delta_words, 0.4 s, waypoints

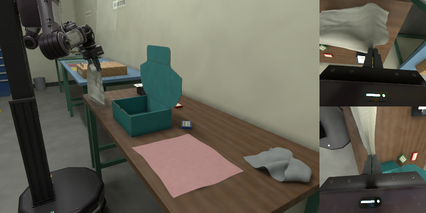R -351 204 1249, 24 96 14, 84 -28 46, 2. L -458 189 1438, 34 92 19, -49 0 87, 2. Base. Camera 446, 0 33 94, 100 0 0

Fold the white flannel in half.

R down 40 tipright 1 close 2 L down 40 tipaway 1 tipright 1 close 2 B499499500
